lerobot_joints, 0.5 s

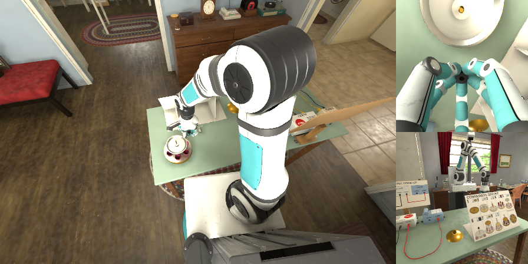R joints -25 17 126 -1 37 54, 439 179 149, 1 -1 -100, 88 -47 1, 15, tips 0 -15 145, 14 -5 146, 9 12 145, -10 13 146, -15 -5 146. Torso joints 685. Base. Camera 10 180 837, 52 -6 -85, -12 -99 0
{"j1.pos": -25.4, "j2.pos": 16.9, "j3.pos": 125.7, "j4.pos": -0.7, "j5.pos": 37.2, "j6.pos": 54.1, "grip.pos": 9, "thumb_x.pos": 0.0, "thumb_y.pos": -15.3, "thumb_z.pos": 145.3, "index_x.pos": 13.8, "index_y.pos": -4.7, "index_z.pos": 145.9, "middle_x.pos": 8.5, "middle_y.pos": 12.1, "middle_z.pos": 145.4, "ring_x.pos": -9.8, "ring_y.pos": 12.7, "ring_z.pos": 145.9, "little_x.pos": -14.5, "little_y.pos": -4.9, "little_z.pos": 145.8, "t1.pos": 685.1, "forward.pos": 0.0, "left.pos": 0.0, "turn_left.pos": 0.0}

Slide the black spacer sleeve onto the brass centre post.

{"j1.pos": -36.7, "j2.pos": 16.3, "j3.pos": 124.0, "j4.pos": -0.3, "j5.pos": 39.6, "j6.pos": 48.1, "grip.pos": 0, "thumb_x.pos": 0.0, "thumb_y.pos": -8.4, "thumb_z.pos": 141.7, "index_x.pos": 2.9, "index_y.pos": 0.0, "index_z.pos": 139.1, "middle_x.pos": 4.5, "middle_y.pos": 4.1, "middle_z.pos": 141.4, "ring_x.pos": -3.3, "ring_y.pos": 3.9, "ring_z.pos": 139.8, "little_x.pos": -3.5, "little_y.pos": -0.9, "little_z.pos": 139.8, "t1.pos": 685.1, "forward.pos": 0.0, "left.pos": 0.1, "turn_left.pos": 0.0}
